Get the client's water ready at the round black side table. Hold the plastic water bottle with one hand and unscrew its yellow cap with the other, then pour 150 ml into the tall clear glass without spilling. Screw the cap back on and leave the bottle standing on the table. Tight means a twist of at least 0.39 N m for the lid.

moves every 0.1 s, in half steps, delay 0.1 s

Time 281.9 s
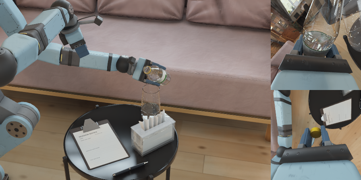C535 R451683566530594517530507405030e413634462 L521730599585501448463572442061e381712626

L419498478470506518500e423526519
R502500501 L416496474470506518500e421524518
R509498505499500502500 L413496468472506519500e421520516
R516498509498500504500 L411496462472506519500e420516513
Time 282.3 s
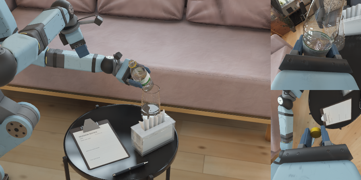C535 R452684566530594517530507405030e413634462 L503730593583500444452551429061e363717630

R531502519497500505500 L411496458471506520500e422512509
R545510527495500509500 L411498453471506520500e425510507
R545528527494500511500 L414498448471506520500e431506505
R537544520495500509500 L423498446471506520500e438502500
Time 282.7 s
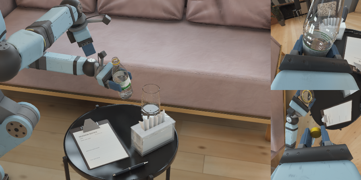C535 R459685571524596514530506405030e414635472 L483729584580501440442525422061e347719633

R521542512 L434496445474504518500e452500496
R511528506 L447498450480504516500e463500496
R504516502 L466498466485504510500e478500495
R502508501 L483498481492502507500e490500497
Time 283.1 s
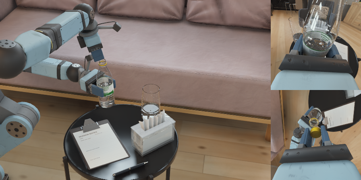C535 R464693573521597512529506405030e414638476 L470729573578500438438503422061e338719632

R500504500 L493498492e496500500
hold
hold
hold
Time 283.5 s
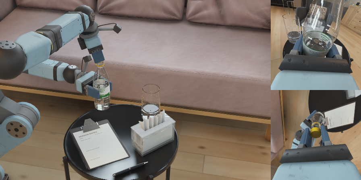C535 R464694573521597512529506405030e414638476 L468729571578500437437500422061e338719631

R502508501
R502516501
R501516503 L500500500
R501510503
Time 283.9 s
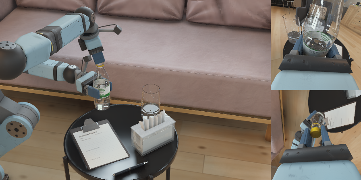C535 R464696573521597512529505405030e414639477 L469729571578501437437500422061e338719631

R504506502499500502500
R505504503497500505500
R505502503492500514500
R504502502487500523500
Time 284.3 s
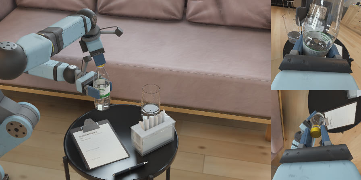C535 R465697574518598510529505404030e414639480 L469729571578501437437500422061e338719632

R502504501486500526500
R500504500487500523500
R498504499493500512500
R498504499
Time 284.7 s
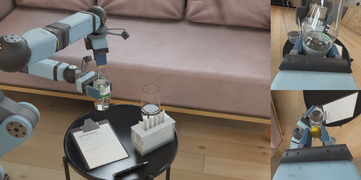C535 R465698574500600501529501404030e414639488 L469729571578501437437499422061e338719632

hold
R500500500498500499500
hold
R500500500
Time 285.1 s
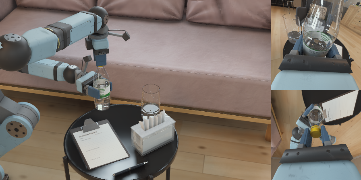C535 R465699574500600500529500404030e414639489 L469729571578500437437500422061e338719631

R500500500500504500500
R500500500500524500500
R500500500501550498500
R500500500501578498500
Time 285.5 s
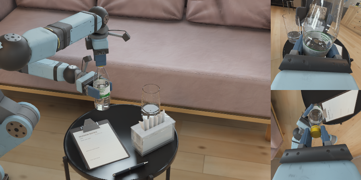C535 R465699574500600500516500401030e414639488 L469729571578500437437500422061e338719631

R502500501500600500500
R502500501500608500500
R500500500500608500500e496518500
R500500500500608500500
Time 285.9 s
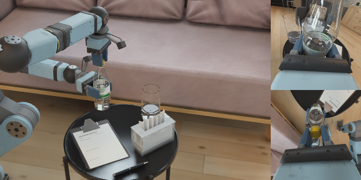C535 R465699574499600500445500417030e414642489 L469729571578501437437500422061e338719632

R500500500500610500500
R500500500501608498500
R500500500501608498500
R500500500500608500500e494520503
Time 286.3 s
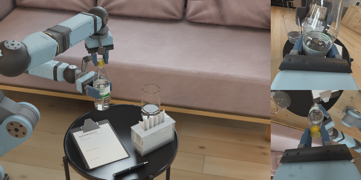C535 R465699574500600500401500484030e413645489 L469729571578501437437500422061e338719632

R500500500500608500500 L500498500498500499500
R500502500501610498500
R500500500500610500500
R500500500500608500500
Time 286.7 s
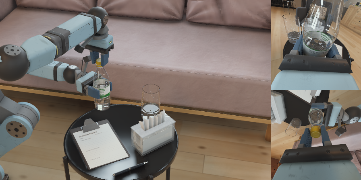C535 R465699574500600500422500563030e411649489 L469729571578500437437501422061e338719631

R500500500500608500500e491524504
R500500500500608500500
R500502500500608500500
R500500500500608500500
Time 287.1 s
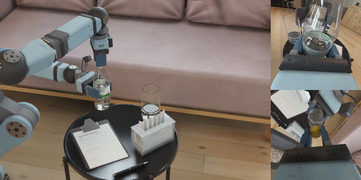C535 R465699574500600500493500600030e410654491 L469729571578500437437500422061e338719631

R500500500501610498500
R499500502501610498500
R499500502500604500500e487528511
R500502500500586500500
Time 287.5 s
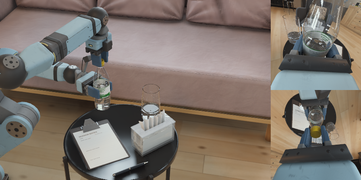C535 R465699574500600500569500572030e407659492 L469729571578500437437500422061e337719630

R500502500500566500500
R500500500501550498500
R500500500501536498500
hold
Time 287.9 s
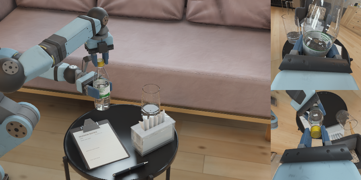C535 R465699574500600500594500535030e406661493 L468729571577499436436500423061e338719631

R502500501500508500500
hold
hold
R500500500501506498540
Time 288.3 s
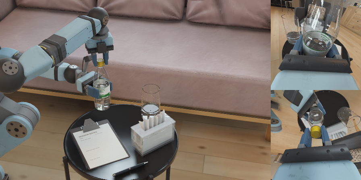C535 R465699574500600500595501532030e406661494 L469729571577500436436500423061e338719632

R500500500501506498540
R500500500500506500540
R500500500500504500526
hold
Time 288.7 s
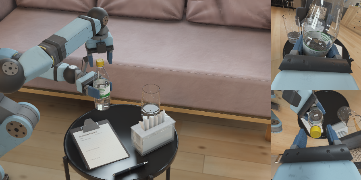C535 R465699574500600500596500529070e406661494 L469729571578500437437500422061e337719631

hold
hold
hold
hold
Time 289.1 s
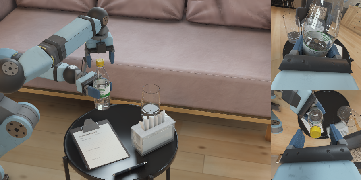C535 R465699574500600500596500529076e406661493 L469729571578500437437500422061e338719631

R499490502
R499478502
R498456499501500498500
R497438496503500495500 L502500501
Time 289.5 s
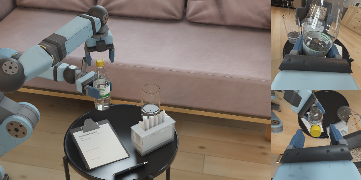C535 R465696574500600500596500529076e407660493 L469729571578500437437500422061e338719631

R489430491508500486500 L511498506
R474430486513500477500 L524498515
R461438479514500474500 L546502528
R454450475515500476500 L562510537
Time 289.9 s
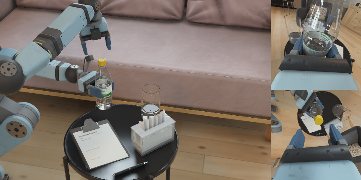C535 R461681572513599507595485528076e407659481 L472729573578500437437500422061e342719631

R458462477513500480500 L559536535
R467470482510500482500 L539560524
R477480487506498489500 L519560511
R486488492504498493500 L505546503
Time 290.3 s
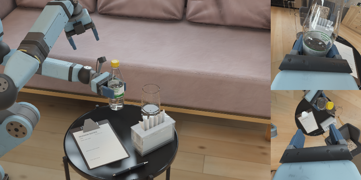C535 R453673567528595516591469526076e405662471 L483738580578499437437500422061e351719626

L500528500
R498498499 L500514500
hold
hold
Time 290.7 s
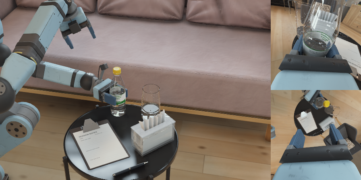C535 R451672566530594517590466526076e405662470 L484744580578500437437500422061e352719623

hold
L500500500500500500523
hold
hold
